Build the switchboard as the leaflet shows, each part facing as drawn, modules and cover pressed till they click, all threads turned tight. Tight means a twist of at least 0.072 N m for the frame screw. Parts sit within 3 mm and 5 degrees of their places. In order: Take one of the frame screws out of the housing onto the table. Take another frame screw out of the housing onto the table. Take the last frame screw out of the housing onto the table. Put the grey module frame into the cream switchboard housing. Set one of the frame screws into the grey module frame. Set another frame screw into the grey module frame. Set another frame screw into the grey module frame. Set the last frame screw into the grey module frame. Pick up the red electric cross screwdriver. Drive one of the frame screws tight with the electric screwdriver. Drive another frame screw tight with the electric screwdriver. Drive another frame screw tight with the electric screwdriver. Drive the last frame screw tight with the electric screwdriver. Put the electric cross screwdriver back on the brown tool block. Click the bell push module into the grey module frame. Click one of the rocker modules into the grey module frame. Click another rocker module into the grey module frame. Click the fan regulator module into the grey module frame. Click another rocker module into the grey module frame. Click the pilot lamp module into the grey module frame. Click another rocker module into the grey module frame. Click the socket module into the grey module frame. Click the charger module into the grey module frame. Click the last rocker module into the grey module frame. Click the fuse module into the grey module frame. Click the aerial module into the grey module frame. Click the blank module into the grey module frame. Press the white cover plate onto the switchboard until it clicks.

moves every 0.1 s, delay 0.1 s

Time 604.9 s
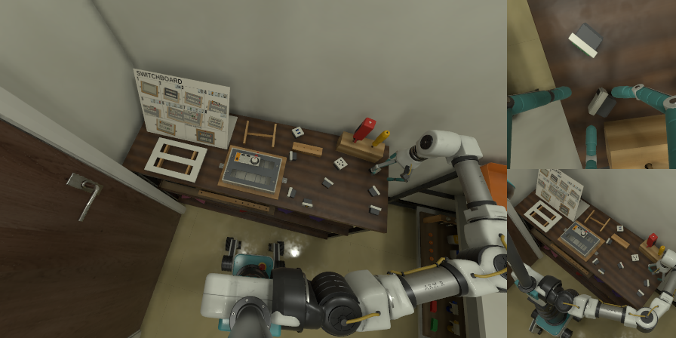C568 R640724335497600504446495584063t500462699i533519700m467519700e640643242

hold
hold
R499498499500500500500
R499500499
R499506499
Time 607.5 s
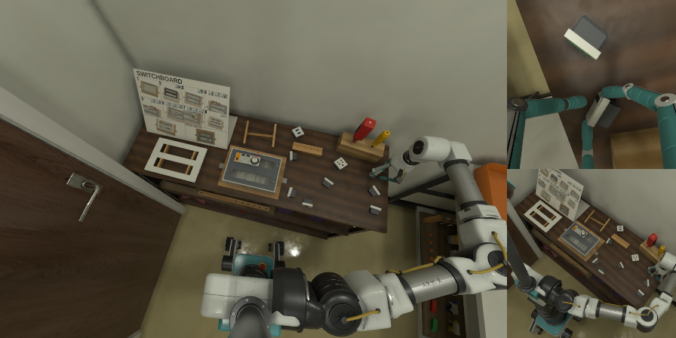C568 R640733335497600504447495585036t500483697i526509699m473509699e640645243

Ri495504500m505504500
Rm506502499
Ri494501499
Ri493499498m507499499
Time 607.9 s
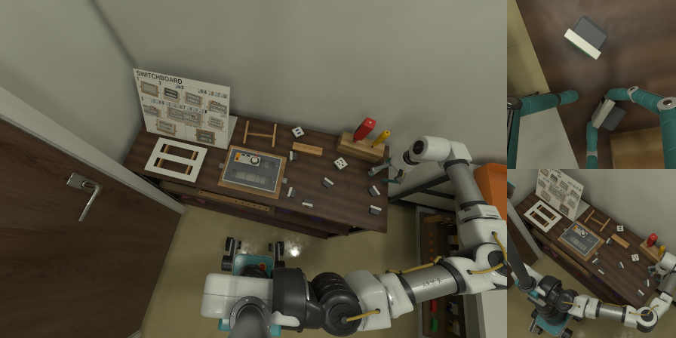C568 R640733335497600504447495585048t500473699i527517701m473517701e640645243

R498497499
R498489499500499500500i492498498m508498498
R496480499500495501500i491498498
R488470500503480505500i491497498m509497498
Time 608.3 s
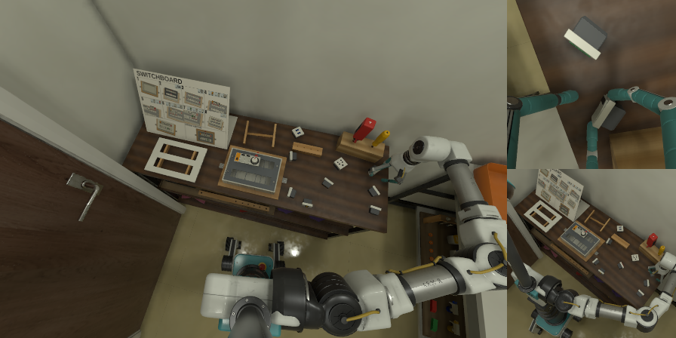C568 R640733335497600504447495585048t500473699i527517700m473517701e640645243

R477466500506463509500m509497498
R463466501510448512500i490497498m510497498
R452468502513442514500i489497498m511497498
R440472504517440514500i489496497
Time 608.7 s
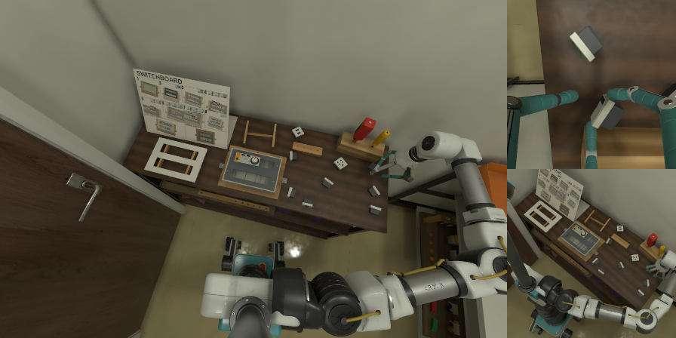C568 R633722335487599507422485561046t500473699i527515700m473515700e640645240

R432475504520441513500m512497497e501500498
R427478504523444512500i488497497m512497497
R425481504525447511500i488498498m513497497
R423484504527450510500i487498498
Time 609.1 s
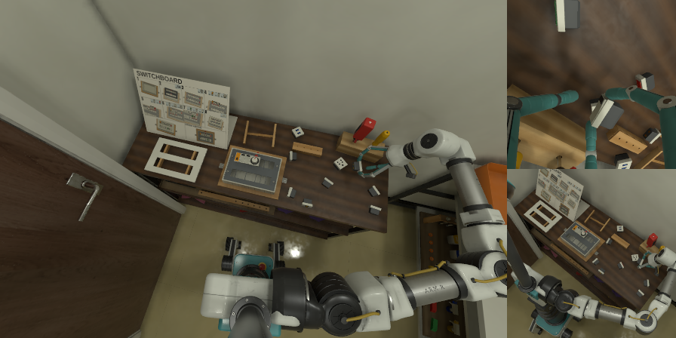C568 R614715337468594511405468503045t500473699i526513699m474514700e640645239

R423487504528453510500m513497497
R422489504530455509500i486498497m514497497
R422491505531457509500
R421493505534459508500i485498497m515497497e498505511
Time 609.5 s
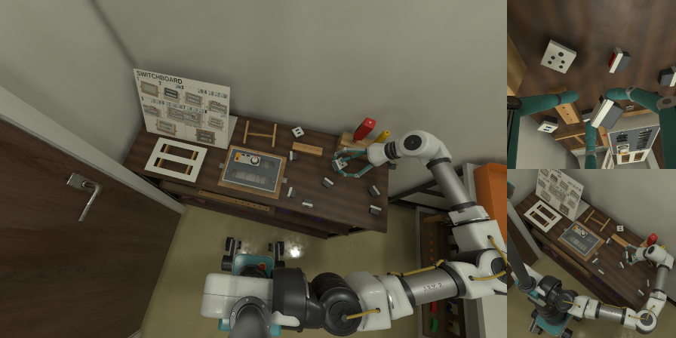C568 R584709339448584515431469435045t500473699i526513700m474514700e640647241

R421495505536460508500e497505514
R421496504538462507500i484498497m516498497
R421498504541463507500m516498496
R421500505544463507500i483498496
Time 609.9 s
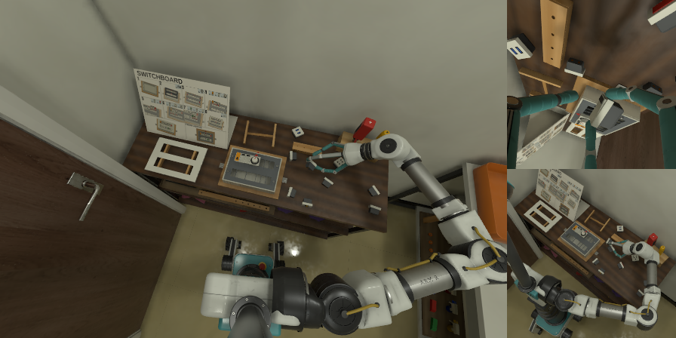C568 R556707341433572517473498404045t500473699i526513700m474514700e639649246

R422502505548464507500m517498496
R425503505552465507500i482498496
R429505504555468507500e490535522
R437508503558471506500i481498496m518498496
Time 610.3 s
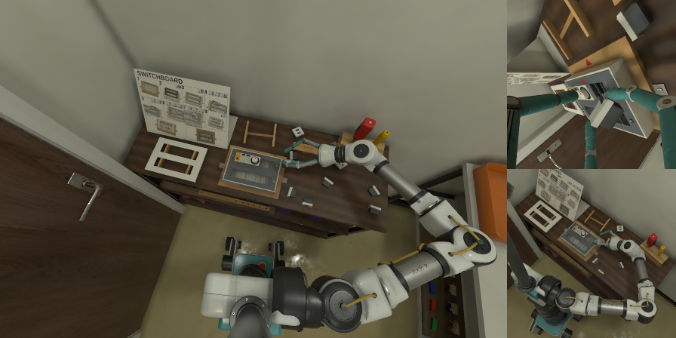C568 R529706343419556519512548413045t500473699i526514700m474514700e637655255

R447511503559474506500
R461514502553479505500i480498496
R474514501544485504500i480498495m519498495
R486510500528492503500i479498495
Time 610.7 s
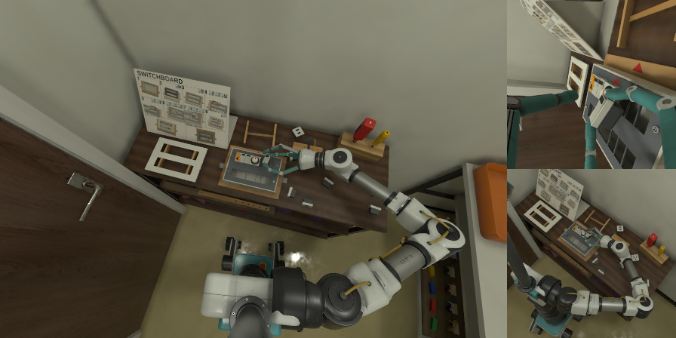C568 R510708344409536521528590468045t500473699i526514700m474514700e633671261

Ri479497495m520498495
R498501500505499501500
hold
R499499499i478496494m521497495
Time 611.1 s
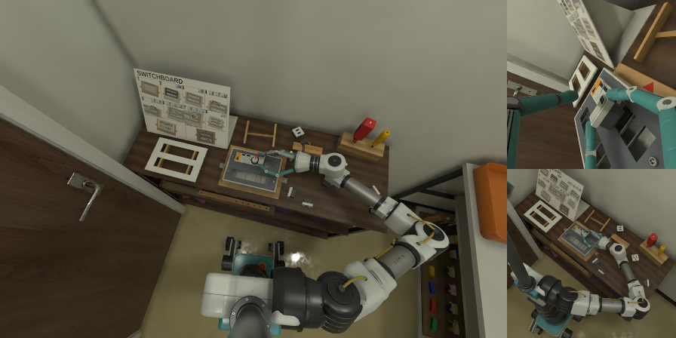C568 R506710345407528522527596493045t500473699i526515700m474514700e631679260

Rm522497495
Ri477496494
hold
R499501499i477496494m523497495
R499504499501500499500
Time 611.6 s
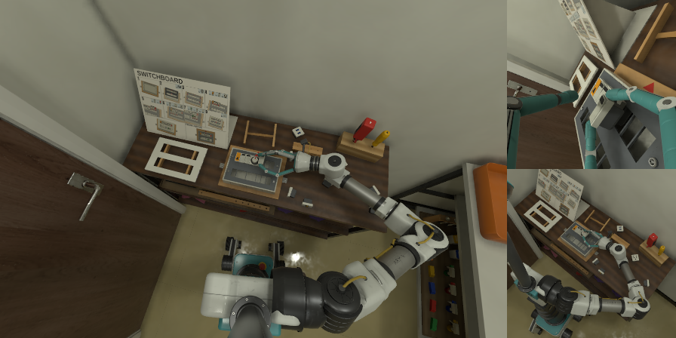C568 R506710344406527522526596493045t500473699i526515700m474514700e631679260

R499507499i476495494m524497495
R499508500m524497494
R499508500m525497494
R500506499i475495493
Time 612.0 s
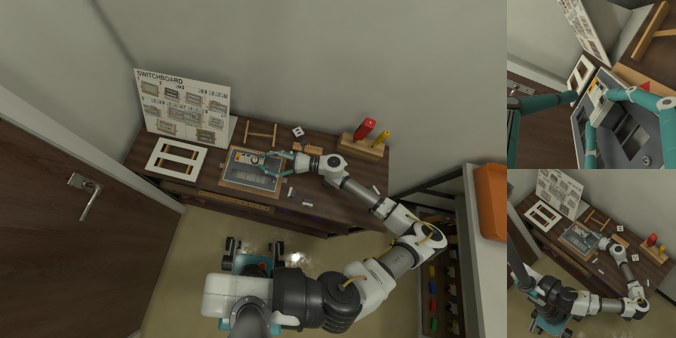C568 R506713345407528523527596494045t500473699i526514700m474514700e631680259

R500505498
R501504498m526497493
R501502499500500499500i474495493
R501501499499500497500m527497493
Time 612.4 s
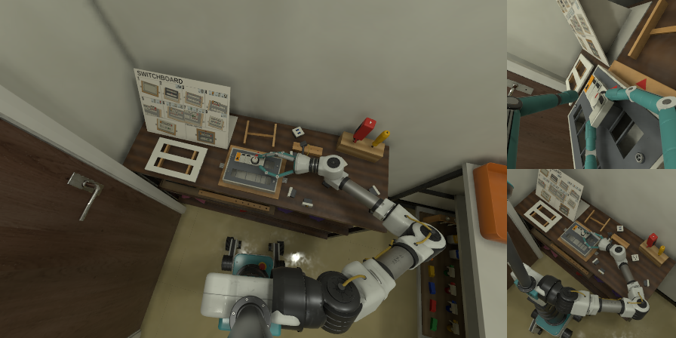C568 R507715344407528523527596494044t500473699i526513700m474514700e631681259

R498500499498500492500
R496498500496500485500i473496493
R494498500495500481500m527497493e500457526
R494499501495500479500i472498493m528497493
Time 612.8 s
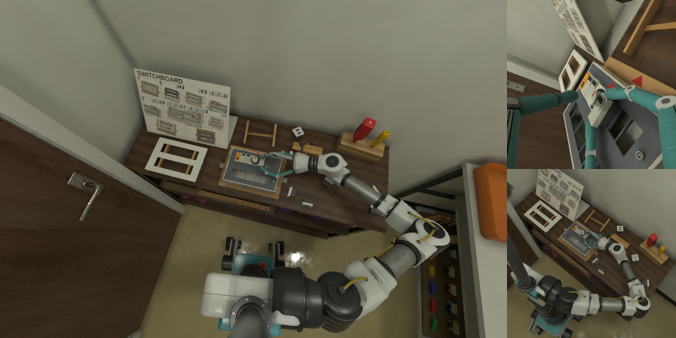C568 R507716344409535522534594492044t500473699i526512700m474513700e631677262

R496501501496500483500
R497503500i472500493m529498492
Rt500494500i478504494m524502493
R499505499t500489500i483508495m519506494
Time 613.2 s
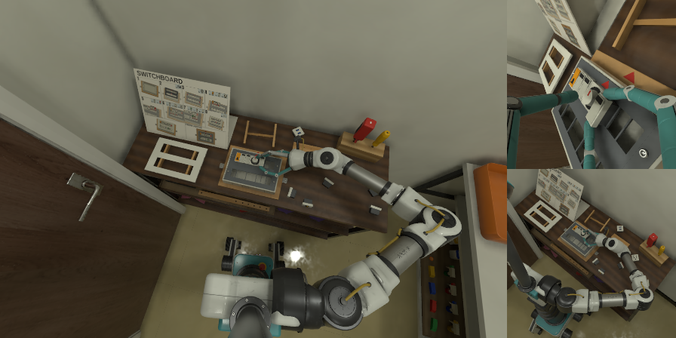C568 R506716344418553520552585488043t500472699i525510699m474511699e630664269

Rt500491500i484510495m518509495
Ri485509496m516509496
Ri486507497m515508497
Ri487507497m514507497
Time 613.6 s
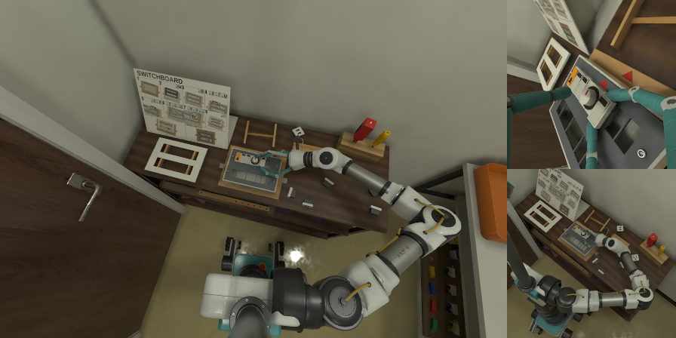C568 R506717344418554520552584487053t500462699i526517698m474516698e630663269

R499501499i488507498m512507498
Ri490507498m511507498
Ri491506499m510507499
Ri492506499m509507499
R499500499i493505500m507506500
Ri494505500m506505500
Ri495504500m505505500
Ri497502500m504503500
Ri498502500m503502500
Ri499501500m502502500
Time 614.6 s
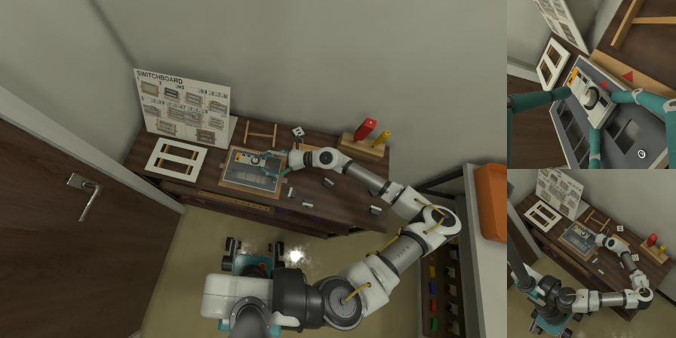C568 R506717344418554520553584487059t500462699i527522699m473522699e630663270

Ri500501500m501501500
Ri501500500m500501500
R498498499i502500500m499500500
R498489499500500498500i503499501m498500500
R497480500500500495500i503499501m497500500
R493475503498500483500i503498500m497499500e489466522
R490478507497501470500m497498500e474452542
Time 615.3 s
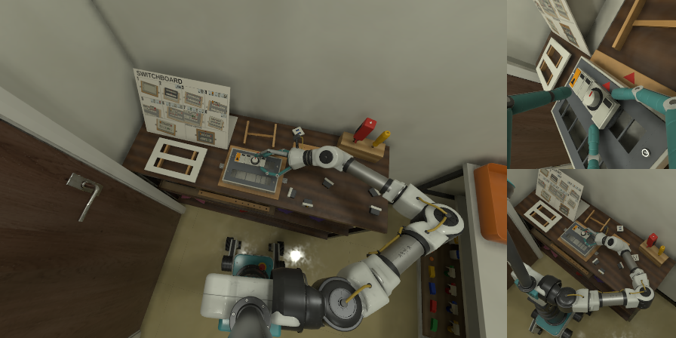C568 R506713344420557520555582487062t500462699i531520700m470521699e629661270

R487484514496503457500i502499500e451433563
R487490519495505447500e428428575
R488495521496506445500e411440576
R488501517497506451500e411460564
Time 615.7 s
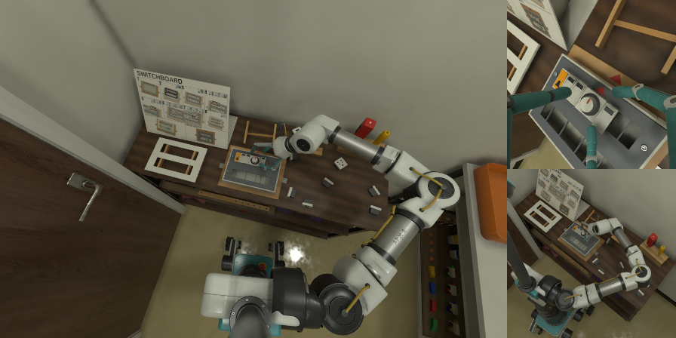C568 R504711349456588518586547483063t500462699i533519700m468519699e616642288

R491509511498505464500
R495514504499503479500
R499516500
R500516499
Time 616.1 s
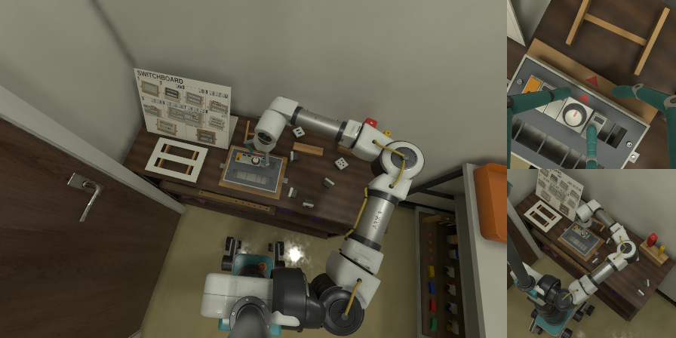C568 R506715352494598517597510477062t500462699i533519700m469518698e592631305

R501518499m498502502
R500517500m496504503
R500510500m494506504
R500499500m495506505
